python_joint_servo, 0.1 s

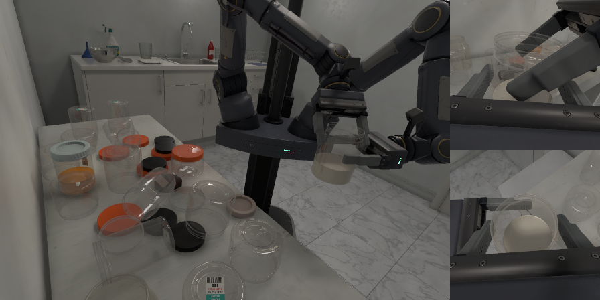R joints -29 43 31 102 89 -57 98, 478 121 254, 72 13 -68, 18 -98 0, 92. L joints 11 39 -12 104 72 83 32, 474 120 230, 17 -98 -7, -99 -17 0, 92. Torso joints 488. Camera 1009 -85 449, -89 -10 -44, -16 98 9
right.servo_j([-0.505, 0.752, 0.538, 1.786, 1.553, -0.996, 1.716])
right.gripper.move(0.092)
left.servo_j([0.201, 0.680, -0.207, 1.819, 1.265, 1.443, 0.561])
left.gripper.move(0.092)
torso.move(0.488)

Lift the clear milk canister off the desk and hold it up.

right.servo_j([-0.505, 0.750, 0.538, 1.788, 1.556, -0.997, 1.715])
right.gripper.move(0.110)
left.servo_j([0.200, 0.680, -0.207, 1.817, 1.265, 1.442, 0.564])
left.gripper.move(0.082)
